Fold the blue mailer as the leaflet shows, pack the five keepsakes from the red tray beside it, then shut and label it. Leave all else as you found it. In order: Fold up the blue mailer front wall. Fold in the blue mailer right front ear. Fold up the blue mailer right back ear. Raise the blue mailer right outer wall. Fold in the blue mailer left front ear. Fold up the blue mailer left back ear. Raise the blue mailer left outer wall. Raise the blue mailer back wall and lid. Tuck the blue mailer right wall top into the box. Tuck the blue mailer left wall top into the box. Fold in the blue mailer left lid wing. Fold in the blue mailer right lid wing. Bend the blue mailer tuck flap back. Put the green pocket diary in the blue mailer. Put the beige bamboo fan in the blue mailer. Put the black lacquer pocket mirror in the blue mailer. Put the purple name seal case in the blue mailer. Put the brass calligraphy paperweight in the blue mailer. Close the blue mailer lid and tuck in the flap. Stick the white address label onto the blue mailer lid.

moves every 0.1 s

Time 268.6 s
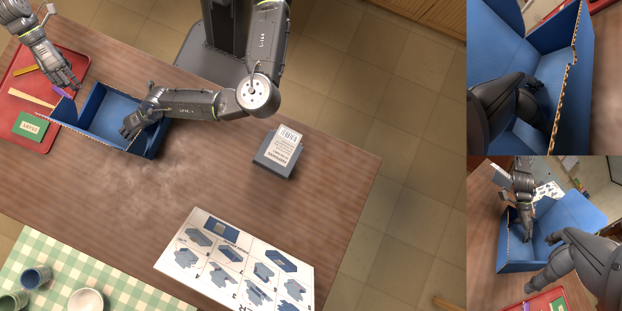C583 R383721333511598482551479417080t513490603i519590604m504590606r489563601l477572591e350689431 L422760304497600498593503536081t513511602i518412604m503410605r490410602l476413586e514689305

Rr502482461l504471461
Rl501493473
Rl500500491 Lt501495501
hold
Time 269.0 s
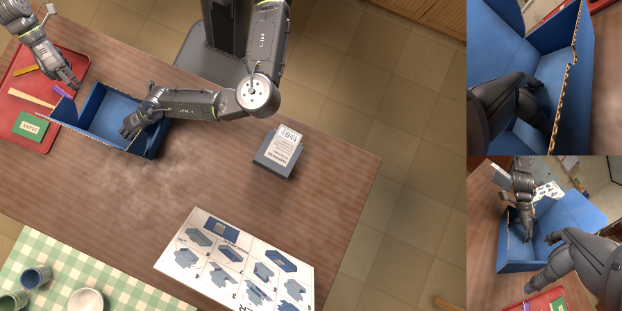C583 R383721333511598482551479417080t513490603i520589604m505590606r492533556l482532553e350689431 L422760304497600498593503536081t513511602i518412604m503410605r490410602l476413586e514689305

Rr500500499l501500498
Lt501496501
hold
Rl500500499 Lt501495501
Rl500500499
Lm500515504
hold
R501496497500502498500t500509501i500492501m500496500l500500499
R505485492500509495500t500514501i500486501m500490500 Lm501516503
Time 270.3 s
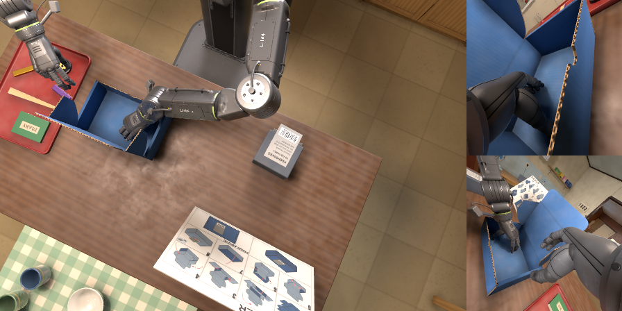C583 R387710327517596478527474407046t513511605i520567605m505572606r492533555l482532550e350688428 L422760304497600498593503536081t513510602i518412604m503410606r490410602l476413586e514689305

R512466484499521490500t500513500i500488500m500488500e499491486
R511466484498522490500t500511500i500489500m500488500 Lm501515502
R512466484498522490500t500503500i500495500m500488500
R512467484499522490500t500503500i500496500m500494500
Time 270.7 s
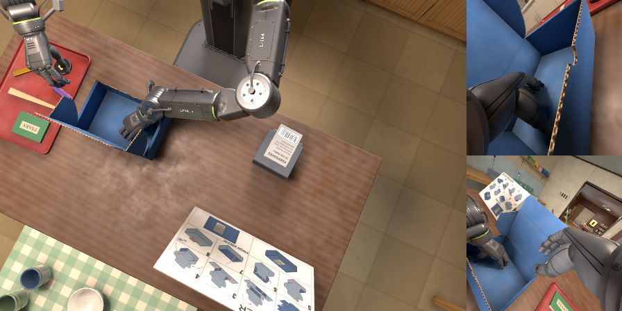C583 R391698322521594472500471404022t513522605i520556605m505558606r492533555l482532550e350685422 L422760304497600498593503536081t514511602i518412604m503410605r490410602l476413586e514689305

R512466484499521490500m500499499
R512466482499521490500t501514496i499492498m500495497r500500499l500501499
R509466477500521490500t500501500i500499500m500499500r500501500l500501500
R504467466503519490500t501512496i499494498m500493498r500501499l500500499
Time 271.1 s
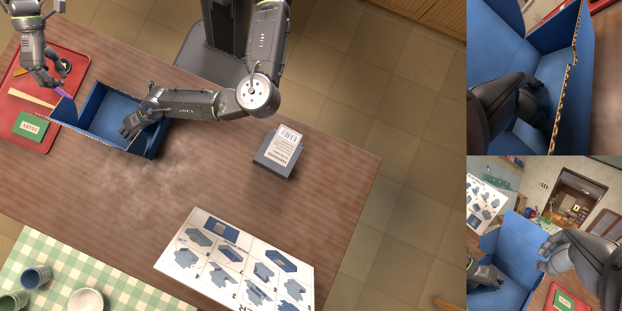C583 R395686315525591466473473408012t513529603i520552605m505555604r492534555l482533550e351682412 L422760304497600498593503536081t514510602i518412604m503410605r490410602l476413586e514688305

R497471454506515491500t500494502i500504501m500500502r500500501l500500501e514480449
R490478443509509493500t500495501m500500501e519483444
R486489442510505495500e521485449 Lt500496501
R486503451508502496500m500501500
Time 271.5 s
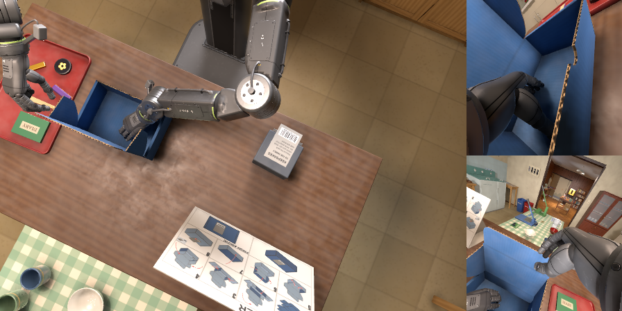C583 R392680300529591472462484409016t513525604i519554605m505554605r492534556l482533550e356676394 L422760304497600498593503536081t514511602i518412604m503410605r490410602l476413586e514689305

R489512465505501497500
R493512481503500499500
R496507491501500500500
hold
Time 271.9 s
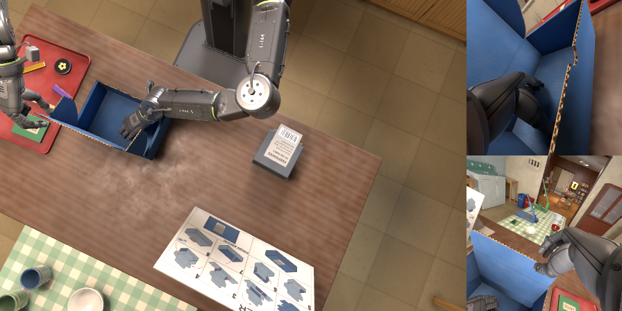C583 R389683291531592477461490409017t513524604i519555605m505554605r492534556l482533550e360676387 L422760304497600498593503537081t514511602i518412604m503411605r490410602l476413586e514689305

R500501499
hold
Lt500496500
hold
hold
Lt499495501
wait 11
Lm500515503
Lt499495501
hold
hold
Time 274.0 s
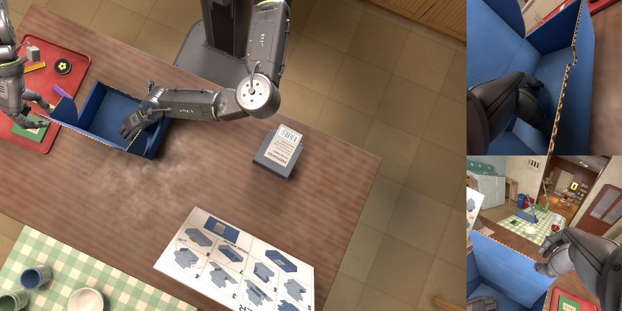C583 R389683291531592476461489409017t513524604i519555605m505554605r492534556l482533550e360676387 L422760304497600498593503537081t513510602i518412604m503410605r490410602l476413586e514689305

Lm501515503
hold
hold
hold
Lt499495501
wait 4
Lm501516503
hold
R500502499499500500500
R500510500496500502500
R500518501492500504500
R500523503490500505500 Lt498495501
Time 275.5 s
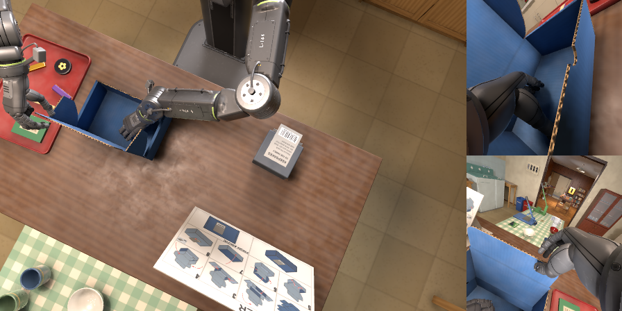C583 R389686291528591471461483409018t513524604i519555605m505554605r492534556l482533550e359678389 L422760304497600498593503537081t513510602i518412604m503410605r490410602l476413586e514689305

R501523503489500505500
R501517502
hold
hold
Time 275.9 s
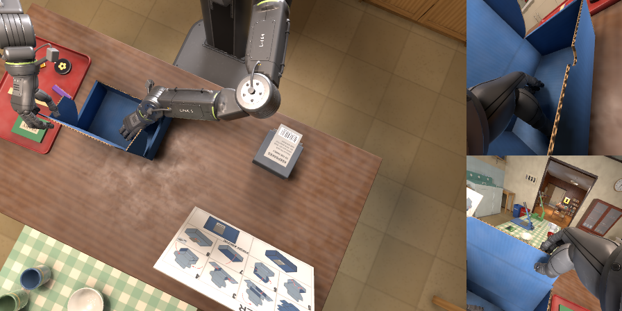C583 R389690292525590463462474411018t513524604i519555605m505554605r492534555l482533550e357682393 L422760304497600498593503537081t513510602i518412604m503410605r490410602l476413586e514689305

Rt500503500i500496500m500497500 Lt498496500
Rt500505500i500495500m500495500
Ri500494500m500495500
Rt500504500i500494500m500495500
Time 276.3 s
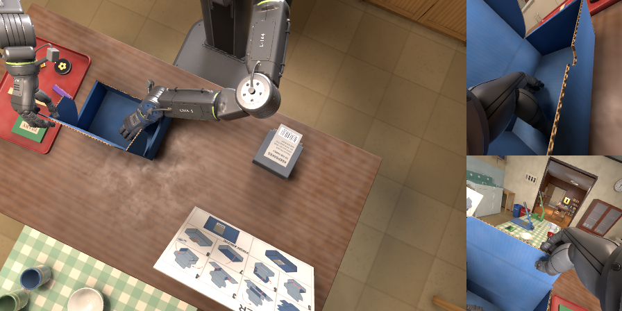C583 R389690292524590463462474411008t513529604i520549606m505550605r492534555l482533550e357682393 L422760304497600498593503537081t513510602i518412604m503410605r490410602l476413586e514689305

Rt500504500i500494500m500495500
Rt500504500i500494500m500495500
Rt500504500i500495500m500495500 Lm502516503
Rt500501500i500497499m500499500
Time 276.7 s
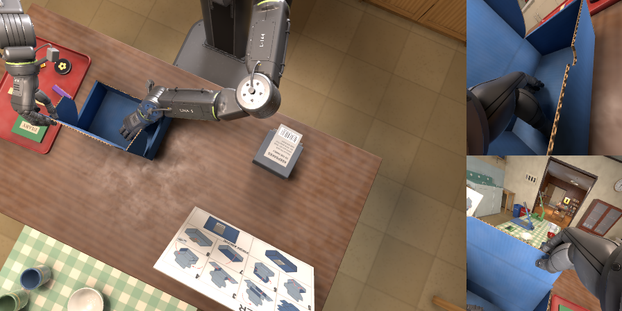C583 R389690292524590463462474411001t513531605i520546607m505544606r492534554l482533550e357682393 L422760304497600498593503537081t513510602i518412604m503410605r490410602l476413586e514689305

Rt501514494i498491495m499494496r500500499l501500499
Rt503527486i496484492m499489492r500501498l501500498
R500504499498500500500t505534480i495482490m499486490r500500498 Lt498495501m501517503
R501504501492500503500r500500498l500500498
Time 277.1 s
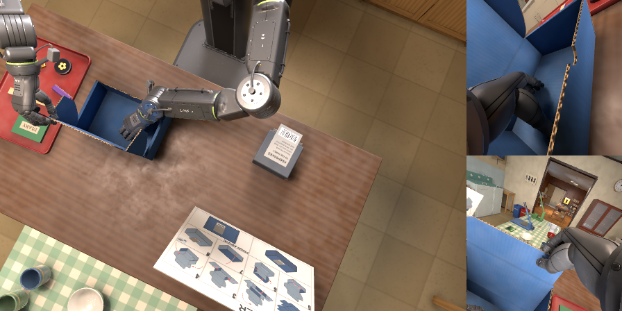C583 R390691292524589462462473412000t513533604i519543605m503542604r492535552l482533549e356683393 L422760304497600498593503537081t513510602i518412604m504410605r490410602l476413586e514689305

R501505505486500506500m501487492r500500498l500500498
R503506507481500507500t504532481
R504506508479500508500r500500498l501500498
R504507508478500508500t503531482r500500498
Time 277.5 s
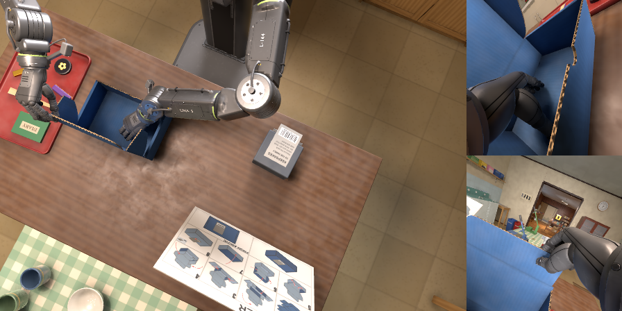C583 R390691294516581444466451420000t514534603i520544606m505543604r492535550l482533546e354687399 L422760304497600498593503537081t513510602i518412604m503410605r490410602l476413586e514689305

R504508508478500509500e496520519
R505509509478500509500i495481490r500501498l500500498e497523519
R506510510478500509500
R506513512479500508500
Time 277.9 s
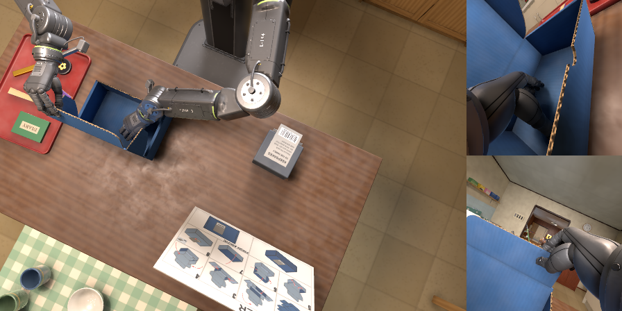C583 R392692298508566425472429435000t514534603i520545606m505543604r492536548l482533544e353694406 L422760304497600498593503537081t513510602i518412604m503410605r490410602l476413586e514689305

R506516512481500507500
R506518511482500507500
R505521510484500506500t502529483r500500499l500501499 Lt498496500m502518502
R505523508487499505500t503529482
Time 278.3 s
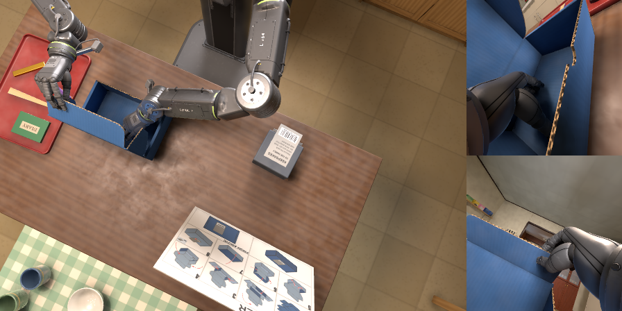C583 R394695302502549413479415452000t514536603i520546606m506545605r492537547l482534543e354704411 L422760304497600498593503537081t513510602i518412604m503409605r490410602l476413586e514689305

R504524507491499503500t502521489i496486494m499488494
R504521505499499500500t501506497i499496498m499496498r500500501l500499501
R504517505507500497500t501499500i501501500m501500500 Lm502518502
R503515505513501495500t502499500i502502500m504500500 Lt498496501m502519502
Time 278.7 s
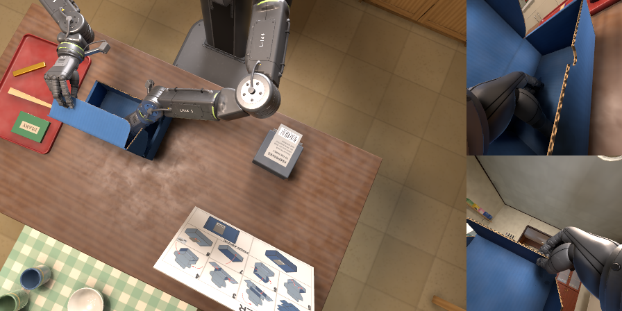C583 R395701305503548412480414453001t513533603i520546606m505547605r492537548l482533544e355709415 L422760304497600498593503537081t513510602i518412604m503410605r490410602l476413586e514689305

R504514505515500493500t502499500i501503500m502501500
R504514503515500493500t501498500i500502500m501500499
R503514503516500493500t500494500i500507500m500503499r500499501l501500501
R503515502516500493500t500487500i500512499m499507498l501499502e496486498
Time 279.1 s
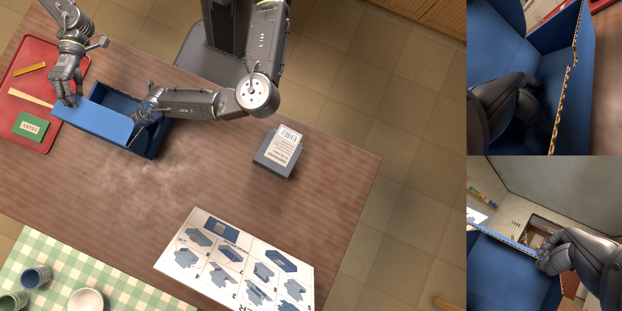C583 R397705308507561421474425440013t514528604i520552606m507556606r492536548l482533545e354705415 L422760304498600498593503537081t513510602i518412604m503411605r490410602l476413586e514689305

R502516501515500494500t499483500i500515499m499509498r500498503l500500504
R501519499509500497500i500509499m498507498r500499502
R499522497502500500500t499495501i500503500r500497503l500500502 Lm502517503
R498525494498500501500t500501500i500499500r500498503l501500501
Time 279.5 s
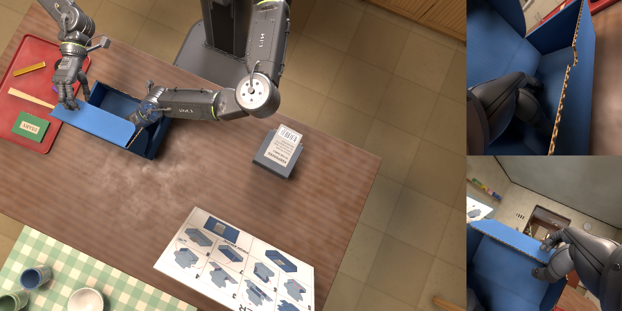C583 R397710308509567426472430434039t513514604i520563605m506569604r492533552l482533548e353704415 L422760304498600498593503537081t513510602i518412604m503410605r490410602l476413586e514689305

R497521495m499495500l501500501
R502501506504501498500t500502500m499492500l500500501
R507482519512500496500m499491500r500500501l500500501
R508474529517497498500m499492500l500500501
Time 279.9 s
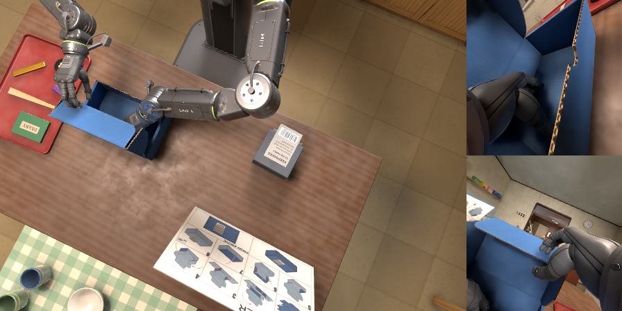C583 R398709311510570430470435430033t513517604i520562605m505563604r492533554l482533549e353704416 L422760304497600498593503537081t513510602i518412604m504410605r490410602l476413586e514688305

R505478532519493501500m500494500r500501501
R499489529518490506500m500495500 Lt498497500
R493498524517488510500r500501501 Lm501518503
R490504520515486512500m500498500
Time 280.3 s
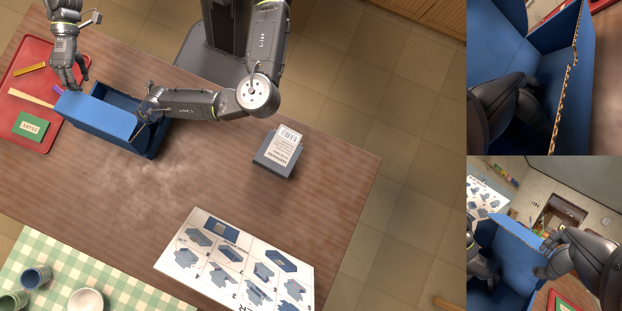C583 R398706322511584447484449416030t513517604i520562605m505558605r492534555l482533550e350693423 L422760304497600498593503537081t513510602i518412604m504410605r490410602l476413586e514689305

R488506519514486512500r500500501
R487507519514485512500m500502500
R484510522514485512500m501503500 Lt498496501
R476515527514486510500 Lm501517503
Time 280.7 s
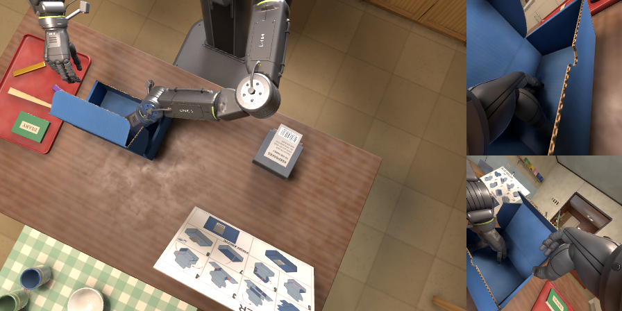C583 R393709329506592462505462408031t513517604i520562605m505560605r492533555l482533550e350688430 L422760304497600498593503537081t513510602i518412604m504411605r490410602l476413586e514689305

R468520532514488508500
R462525535514490505500
R462526534512491503500
R473519523
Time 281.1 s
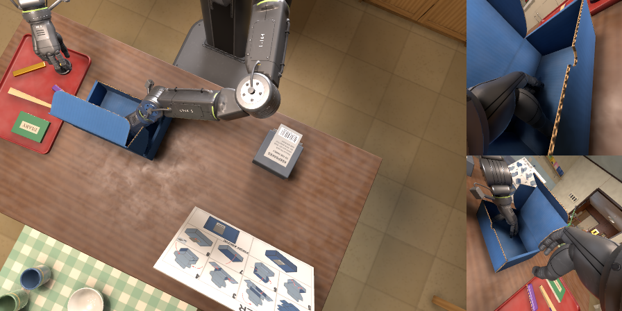C583 R380718341504597477518476405032t513517604i520562605m506561605r492533555l482533550e352685443 L422760304497600498593503537081t513510602i518412604m503411605r490410602l476413586e514689305

R486510511504497501500
hold
hold
R500500499501500500500 Lm502516502
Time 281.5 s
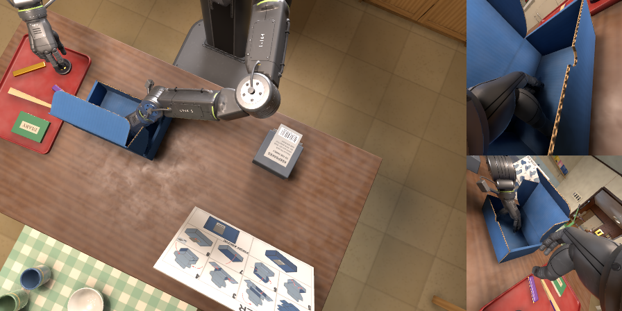C583 R378719343504598479520478404032t513517604i520562605m506561605r492533555l482533550e353684446 L422760304497600498593503537081t513510602i518412604m503411605r490410602l476413586e514689305

hold
Lt499497500
R501500499
hold
hold
Lt499496501
hold
hold
Lm501515503
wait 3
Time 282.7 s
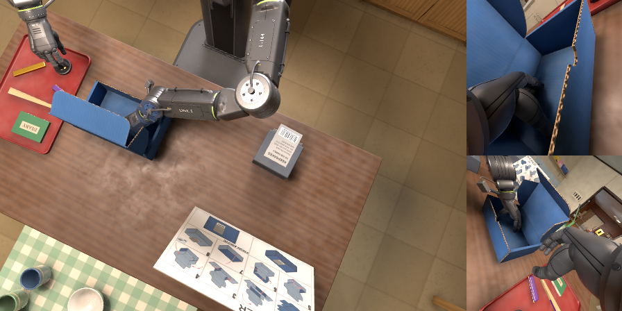C583 R378719343504598479520479404032t513517604i520562605m506561605r492533555l482533550e353684446 L422760304497600498593503537081t513510602i518412604m504410605r490410602l476413586e514689305

hold
hold
hold
hold
hold
hold
hold
Lm502515503
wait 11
L503506501
L503496501
L503475501m501515503
L504454502t500501501e503466500
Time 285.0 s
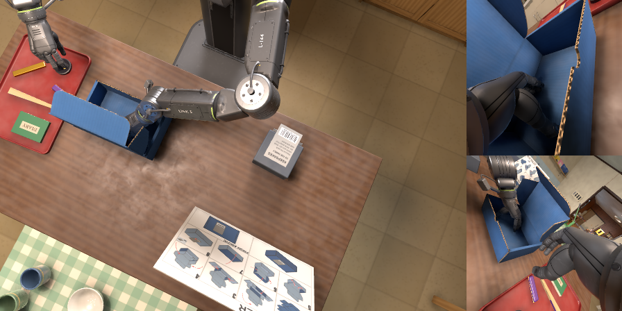C583 R378719343505598480520479404032t513517604i520562605m506561605r492533555l482533550e353684446 L422758304499600500593501537078t512507603i518412604m505420608r490410602l476413586e514687305

Re500499500 L504436502t501503501m499497500e507457501
L507432505t501503501m499488498e511457502
L517437510t501502500m499487497e520461503
L531447515
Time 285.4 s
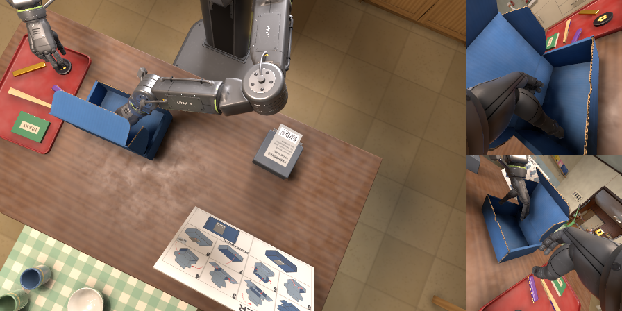C583 R378719343505598479520479404032t513517604i520562605m506561605r492533555l482533550e353684446 L424737305500600500593500537081t513510603i518412604m504414607r490410602l476413586e519673305

L546459516499498502500
L557468514498496504500
L564476507497493507500
L567481499496491510500e578504519
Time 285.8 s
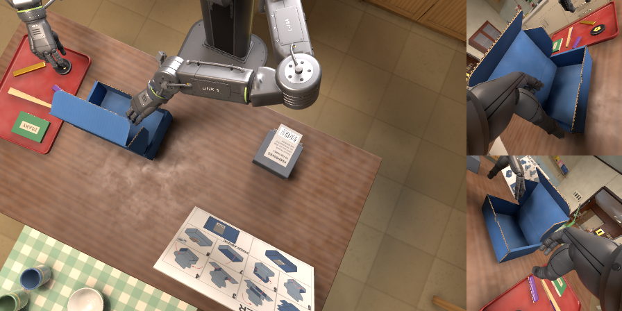C583 R378719343505598479520479404032t513517604i520562605m506561605r492533555l482533550e353684446 L441724309495600497591505541081t513511603i518412604m504411605r490410602l476413586e538667308

L568484494495489511500e581512526
L565486492495489511500e579514533
L547490495496492508500
hold
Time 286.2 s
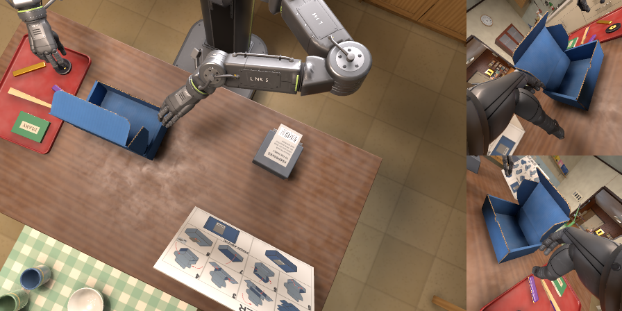C583 R378719343505598480520479404032t513517604i520562605m506561605r492533555l482533550e353684446 L461720307483598490584519550081t513511603i518412604m504411605r490410602l476413586e563671317

L509498500
hold
hold
hold
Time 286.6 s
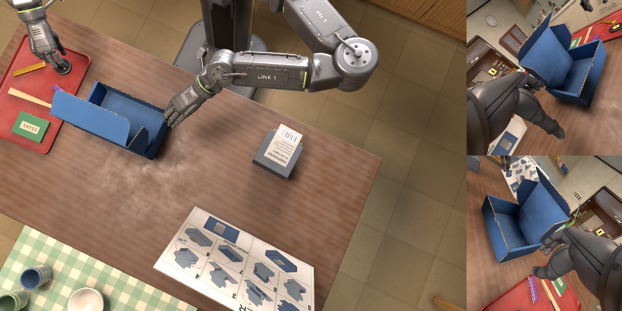C583 R378719343505598480520479404032t513517604i520562605m506561605r492533555l482533550e353684446 L463719306482598489583521551081t513511603i518412604m504411605r490410602l476413586e566672319

hold
hold
L502499501
hold
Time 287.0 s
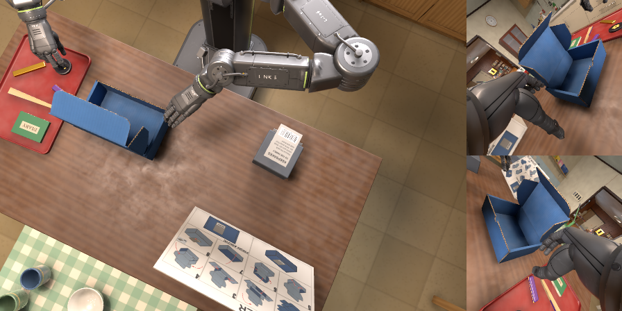C583 R378719343504598480520479404032t513517604i520562605m506561605r492533555l482533550e353684446 L463719306483598489583520551081t513511603i518412604m504411605r490410602l476413586e566672319

L502499502
hold
hold
hold
R488507489503507500500
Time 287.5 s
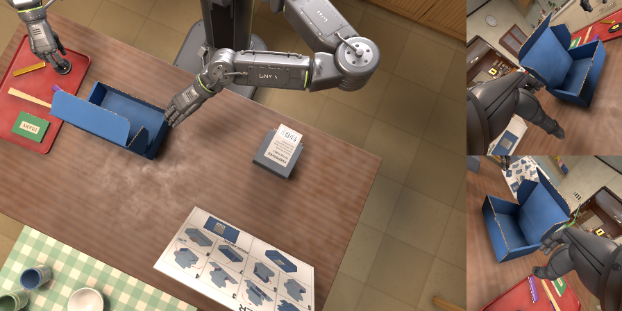C583 R378719343504598480520479404032t513517604i520562605m506561605r492533555l482533550e353684446 L464719307483598489583520551081t513511603i518412604m504411605r490410602l476413586e566672319

R476515478505514500500
R467521470507519500500
R464523467507521500500
R463523467508522500500e495509459
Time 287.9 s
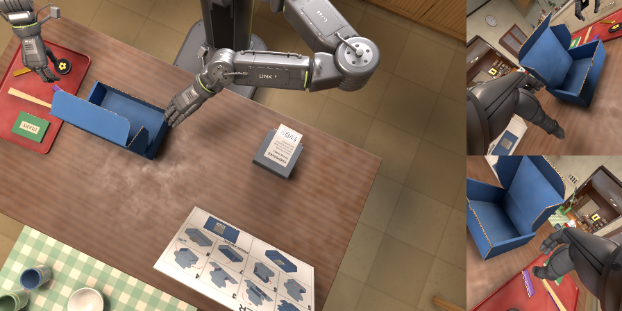C583 R368725334502599486502486401032t513517604i520562605m506561605r492533555l482533550e351687437 L464719307483598489583520551081t513511603i518412604m504411605r490410602l476413586e566672319

R463522467508522500500e497509457
R462522466507522500500e499509455
R461523464507521501500t500497500i500503500m500504500e501509454
R458523462506519501500t500491500i500508500m500510500
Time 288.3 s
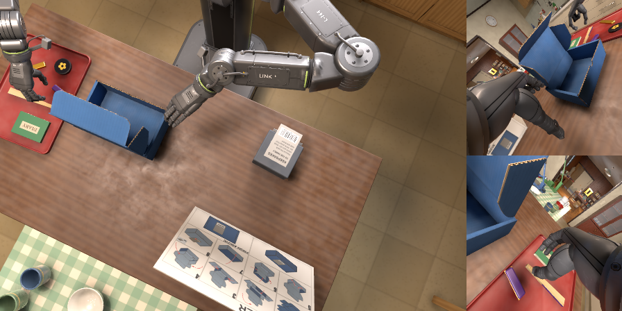C583 R355733323501600495477496403033t513517604i520562605m506562605r492533555l482533550e350690423 L464719307483598489583520551081t513511603i518412604m504411605r490410602l476413586e566672319

R456521460505515501500t500486500i500514500m500515500
R456520459503510501500t500483500i500517500m500517500
R457520459t500482500i500515501m500517501
R464526465
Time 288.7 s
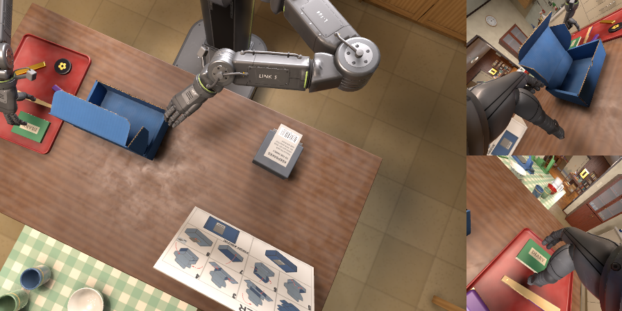C583 R340741309501600500465501406070t513498605i520582606m506581605r492533555l482533550e353694406 L464719307483598489583520551081t513511603i518412604m504411605r490410602l476413586e566672319

R472531474i500505499
R483525485
hold
R498504499 L501499501
